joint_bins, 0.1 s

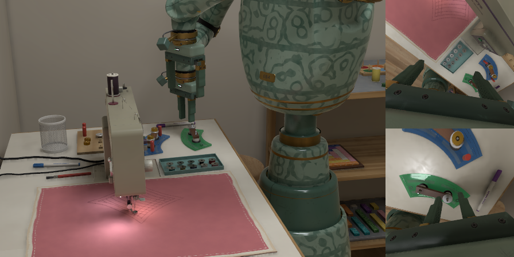R joints -21 47 -16 132 65 -107 72, 210 -295 68, 0 0 -100, 2 -100 0, 36. L joints 107 0 -116 90 -97 76 -117, 409 -43 252, 0 0 -100, 0 -100 0, 110. Torso joints 400. Base. Camera 1397 1222 696, -59 -74 -33, -78 63 -2

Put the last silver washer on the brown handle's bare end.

138 132 131 117 138 129 120 83 128 128 128 129 128 128 129 255 128 128 128 128
